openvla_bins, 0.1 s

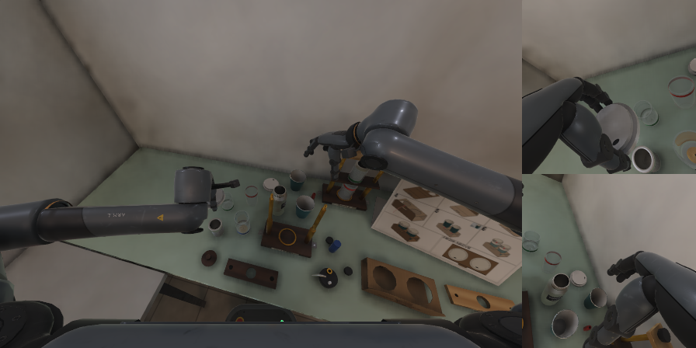R 188 -33 539, 0 66 75, -48 -66 58, 96, tips 17 -12 122, 29 105 124, 6 107 124, -13 40 67. L -166 72 584, 0 66 75, 36 70 -61, 78, tips 17 1 124, 28 -94 124, 6 -94 124, -14 -43 56. Base. Head 0 49. Camera 1528, 0 -66 -75

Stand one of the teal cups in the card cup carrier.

128 127 145 128 128 128 252 128 124 127 129 130 127 128 129 127 128 128 128 128 128 128 128 128 128 168 128 128 128 128 128 128 128 128 128 128 128 128 128 128 128 128 128
